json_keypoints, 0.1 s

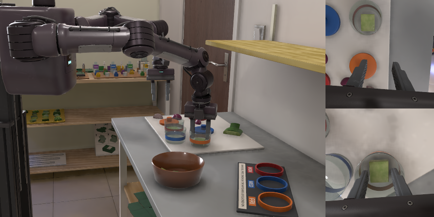R 586 49 49, 2 8 -100, 96 -26 0, 42. L 439 272 135, 3 -20 -98, -99 -17 1, 46. Base. Camera 435 -1265 490, 1 97 -25, 100 0 2
{"right": {"points": [583.4, 38.8, 168.2, 556.0, 56.9, 48.6, 616.0, 40.5, 48.6]}, "left": {"points": [435.8, 295.0, 252.2, 406.6, 265.9, 134.7, 471.8, 277.3, 134.4]}, "base": [0.0, 0.0, 0.000]}

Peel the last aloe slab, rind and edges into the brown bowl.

{"right": {"points": [583.4, 39.1, 178.4, 555.9, 57.0, 58.9, 615.9, 40.7, 58.8]}, "left": {"points": [449.9, 291.1, 247.8, 419.3, 256.4, 130.0, 496.8, 277.0, 131.1]}, "base": [0.0, -0.1, 0.000]}
